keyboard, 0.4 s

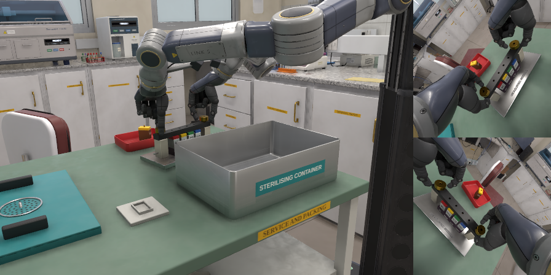R -17 250 1012, -1 100 0, -88 0 47, 20, tips 15 22 124, 15 72 126, 6 43 72, -10 41 63, -22 40 56. L -131 250 901, 0 100 0, 28 0 -96, 20, tips 15 -23 124, 15 -72 126, 6 -44 71, -10 -42 63, -22 -40 56. Base. Camera 347, -1 30 95, 100 3 0

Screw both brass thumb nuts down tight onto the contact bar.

R> a1 q26 middle 0 0 1 ring 0 0 1 little 1 -1 2 L> a1 f1 q26 middle 0 0 2 ring 0 1 2 little 1 1 2
